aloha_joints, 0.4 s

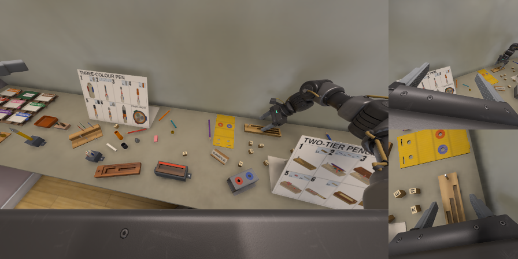R joints 76 46 -92 57 -65 24 -158, 601 -402 63, 8 45 -89, 99 -17 0, 76. L joints 73 109 -43 131 -29 17 -84, 425 418 532, 82 -51 -25, -57 -78 -25, 110. Torso joints 772. Base. Head 0 54. Camera 124 1 659, 59 0 -81, 0 -100 0
[1.269, 1.906, -0.749, 2.290, -0.512, 0.292, -1.462, 1.00, 1.323, 0.807, -1.599, 0.990, -1.126, 0.411, -2.754, 0.69, 0.772, 0.000, 0.000, 0.000, 0.001, 0.941]

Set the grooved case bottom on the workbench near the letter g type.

[1.270, 1.907, -0.750, 2.290, -0.511, 0.293, -1.463, 1.00, 1.257, 0.795, -1.600, 0.962, -1.064, 0.406, -2.755, 0.69, 0.772, 0.000, 0.000, 0.000, 0.001, 0.940]
